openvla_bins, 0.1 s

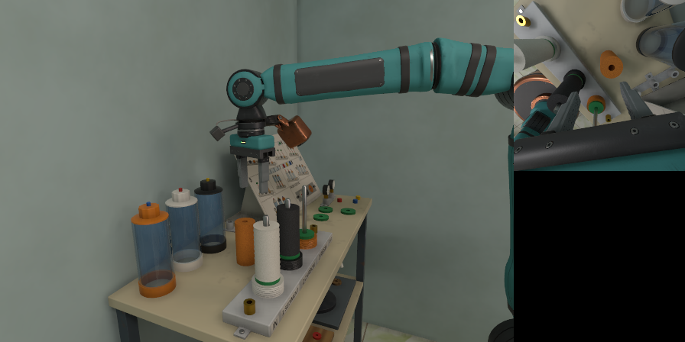R -8 34 787, 4 97 22, -65 -14 74, 63. Camera 421, -3 -97 -23

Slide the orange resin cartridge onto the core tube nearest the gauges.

126 140 133 128 126 128 146
